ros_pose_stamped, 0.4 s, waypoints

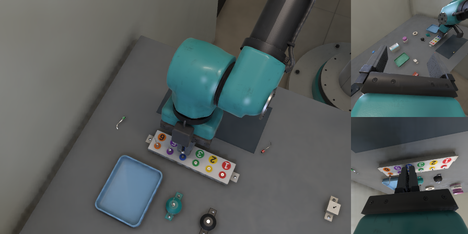R 866 10 42, 25 15 -96, -52 85 0, 4. L 559 246 293, 97 -7 -24, -17 -89 -42, 94. Camera 968 188 656, -17 -35 -92, -83 55 -6
right_pose: {position: {x: 0.8656, y: 0.0095, z: 0.0425}, orientation: {x: -0.269, y: 0.952, z: 0.039, w: 0.142}}
right_gripper: {position: 0.0041}
left_pose: {position: {x: 0.5590, y: 0.2465, z: 0.2929}, orientation: {x: -0.762, y: 0.204, z: -0.603, w: 0.117}}
left_gripper: {position: 0.0940}

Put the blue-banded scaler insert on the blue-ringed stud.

right_pose: {position: {x: 0.8682, y: 0.0115, z: 0.0350}, orientation: {x: -0.265, y: 0.953, z: 0.038, w: 0.143}}
right_gripper: {position: 0.0000}
left_pose: {position: {x: 0.5590, y: 0.2464, z: 0.2929}, orientation: {x: -0.762, y: 0.204, z: -0.603, w: 0.117}}
